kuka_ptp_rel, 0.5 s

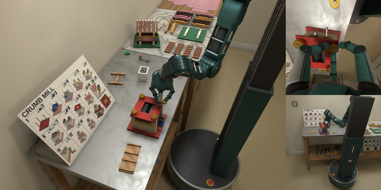R joints -65 11 114 -44 -112 -118, 287 283 993, 0 0 -100, -95 32 0, 31, tips 0 -23 151, 22 13 153, -20 12 152. Torso joints 797. Base. Camera 89 965 1700, 28 -67 -69, -92 -39 0

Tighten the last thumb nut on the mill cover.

PTP_REL {A1 0.27, A2 -2.04, A3 2.88, A4 3.56, A5 5.12, A6 -7.32}
GRIP(33.1)
SET_thumb({thumb_x 0.0, thumb_y -1.5, thumb_z 0.4})
